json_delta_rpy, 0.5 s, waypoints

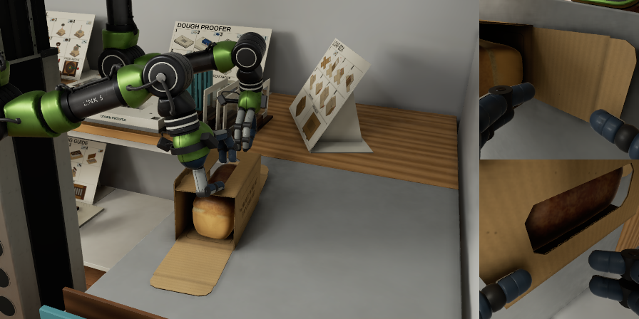R 467 -54 140, 32 60 -74, -8 79 60, 44, tips 0 -30 129, 12 31 130, -12 31 131. L 410 211 91, 8 -45 -89, -10 88 -46, 54, tips 0 33 130, 12 -29 147, -12 -47 146. Base. Camera 797 -860 548, -32 86 -40, 93 36 2

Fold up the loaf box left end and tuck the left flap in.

{"right": {"position": {"x": -0.9, "y": 1.2, "z": -6.0}, "rotation": {"roll": 0.7, "pitch": 0.4, "yaw": 0.0}, "grip": 0.45, "thumb": {"thumb_x": 0.0, "thumb_y": -12.0, "thumb_z": 4.0}, "index": {"index_x": 0.0, "index_y": 0.3, "index_z": 0.1}, "middle": {"middle_x": 0.0, "middle_y": 0.7, "middle_z": 0.2}}, "left": {"position": {"x": -4.2, "y": 38.6, "z": -50.8}, "rotation": {"roll": -8.6, "pitch": -1.2, "yaw": 0.5}, "thumb": {"thumb_x": 0.0, "thumb_y": -0.2, "thumb_z": -0.3}, "index": {"index_x": 0.0, "index_y": 0.1, "index_z": 0.1}, "middle": {"middle_x": 0.0, "middle_y": -0.5, "middle_z": -0.1}}, "base": {"forward": 0.0, "left": 0.2, "turn_left": 0.0}}
